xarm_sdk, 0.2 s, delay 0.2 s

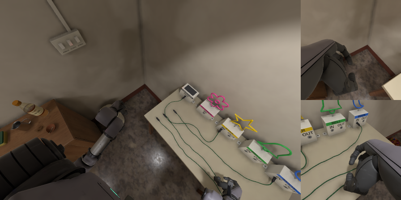R 334 -323 139, 31 33 -89, 40 -90 -19, 10, tips 16 29 108, 22 64 110, 5 43 74, -11 40 66, -27 38 60. L 333 324 138, 31 -33 -89, -40 -90 20, 10, tips 15 -29 108, 22 -64 109, 5 -44 74, -11 -40 66, -27 -37 59. Base. Head 36 64. Camera 211 36 832, 36 26 -90, 59 -81 0
right.set_servo_cartesian([333.8, -322.7, 138.6, -168.0, -24.2, 18.8])
right.set_gripper_position(85)
right.move_thumb(15.7, 29.0, 108.3)
right.move_index(22.4, 63.8, 109.5)
right.move_middle(5.0, 43.4, 74.3)
right.move_ring(-11.3, 40.0, 65.7)
right.move_little(-27.1, 37.8, 59.7)
left.set_servo_cartesian([333.0, 324.2, 138.3, 167.6, -24.2, -18.7])
left.set_gripper_position(87)
left.move_thumb(15.4, -28.8, 108.0)
left.move_index(22.4, -63.7, 109.1)
left.move_middle(5.0, -43.6, 74.1)
left.move_ring(-11.3, -39.9, 66.1)
left.move_little(-27.0, -37.4, 59.4)
base.move(0.0, 0.0, 0.0)
head.move(35.8, 64.1)

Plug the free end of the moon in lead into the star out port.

right.set_servo_cartesian([332.7, -323.0, 138.4, -168.0, -24.2, 18.8])
right.set_gripper_position(86)
right.move_thumb(15.4, 28.2, 108.7)
right.move_index(22.5, 63.7, 109.6)
right.move_middle(5.0, 43.2, 74.5)
right.move_ring(-11.7, 40.6, 65.0)
right.move_little(-27.3, 37.5, 58.9)
left.set_servo_cartesian([332.2, 324.1, 138.0, 167.6, -24.1, -18.7])
left.set_gripper_position(86)
left.move_thumb(15.4, -28.5, 108.2)
left.move_index(22.1, -63.6, 109.1)
left.move_middle(5.0, -43.6, 74.2)
left.move_ring(-11.5, -40.2, 66.0)
left.move_little(-26.9, -37.5, 59.1)
base.move(26.5, 114.6, 10.2)
head.move(35.7, 64.1)
